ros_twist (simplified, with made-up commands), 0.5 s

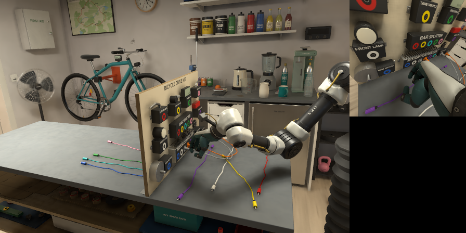R 516 -495 120, 44 -14 -89, -26 -97 3, 12, tips 17 28 106, 17 67 108, 6 44 74, -10 40 66, -22 39 59. Base. Camera 1071 225 560, -53 -80 -29, -82 56 -5

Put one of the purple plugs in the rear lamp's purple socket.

twist: {linear: {x: 0.048, y: 0.042, z: -0.049}, angular: {x: 0.04, y: -0.01, z: 0.70}}
gripper: {position: 0.012}
thumb: {thumb_x: 0.000, thumb_y: 0.000, thumb_z: 0.000}
index: {index_x: 0.000, index_y: 0.000, index_z: 0.000}
middle: {middle_x: 0.000, middle_y: 0.000, middle_z: 0.000}
ring: {ring_x: 0.000, ring_y: 0.000, ring_z: 0.000}
little: {little_x: 0.000, little_y: 0.000, little_z: 0.000}
cmd_vel: {linear: {x: 0.000, y: 0.000}, angular: {z: 0.000}}
